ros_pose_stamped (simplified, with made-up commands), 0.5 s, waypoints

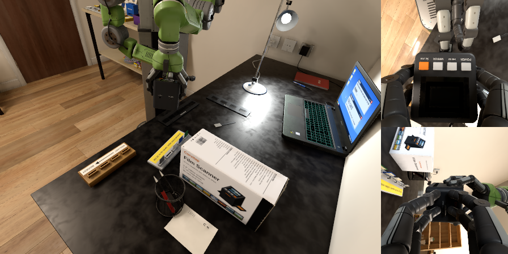R 413 15 928, 99 -11 11, -10 10 99, 13, tips 18 -14 147, 18 15 147, -18 13 148, -18 -15 148. L 469 -15 949, -10 -1 -99, 23 97 -4, 79, tips 18 48 146, 18 -47 146, -18 -47 146, -18 48 146. Base. Camera 1058 -51 1303, -73 17 -66, 15 99 8
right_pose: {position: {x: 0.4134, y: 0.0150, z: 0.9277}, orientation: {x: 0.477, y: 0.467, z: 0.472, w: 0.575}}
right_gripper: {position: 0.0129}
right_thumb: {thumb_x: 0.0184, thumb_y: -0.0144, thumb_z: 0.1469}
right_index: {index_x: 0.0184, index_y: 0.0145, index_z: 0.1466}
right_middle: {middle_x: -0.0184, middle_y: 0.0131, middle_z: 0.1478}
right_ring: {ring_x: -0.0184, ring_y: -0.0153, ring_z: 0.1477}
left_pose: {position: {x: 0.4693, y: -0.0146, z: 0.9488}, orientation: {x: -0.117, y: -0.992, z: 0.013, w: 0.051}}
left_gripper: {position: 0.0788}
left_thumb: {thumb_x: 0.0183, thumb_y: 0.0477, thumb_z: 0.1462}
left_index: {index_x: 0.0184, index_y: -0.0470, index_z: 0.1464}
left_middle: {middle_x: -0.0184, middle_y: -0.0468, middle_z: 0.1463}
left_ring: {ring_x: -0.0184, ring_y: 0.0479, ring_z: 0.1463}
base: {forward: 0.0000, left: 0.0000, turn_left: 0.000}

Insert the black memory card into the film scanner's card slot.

right_pose: {position: {x: 0.3938, y: 0.0206, z: 0.9302}, orientation: {x: 0.474, y: 0.469, z: 0.475, w: 0.574}}
right_gripper: {position: 0.0128}
right_thumb: {thumb_x: 0.0184, thumb_y: -0.0144, thumb_z: 0.1470}
right_index: {index_x: 0.0184, index_y: 0.0143, index_z: 0.1459}
right_middle: {middle_x: -0.0184, middle_y: 0.0148, middle_z: 0.1464}
right_ring: {ring_x: -0.0184, ring_y: -0.0137, ring_z: 0.1461}
left_pose: {position: {x: 0.4701, y: -0.0143, z: 0.9487}, orientation: {x: -0.119, y: -0.980, z: -0.001, w: 0.158}}
left_gripper: {position: 0.0638}
left_thumb: {thumb_x: 0.0184, thumb_y: 0.0071, thumb_z: 0.1364}
left_index: {index_x: 0.0184, index_y: 0.0103, index_z: 0.1257}
left_middle: {middle_x: -0.0184, middle_y: 0.0111, middle_z: 0.1256}
left_ring: {ring_x: -0.0184, ring_y: -0.0108, ring_z: 0.1264}
base: {forward: 0.0000, left: -0.0002, turn_left: 0.000}
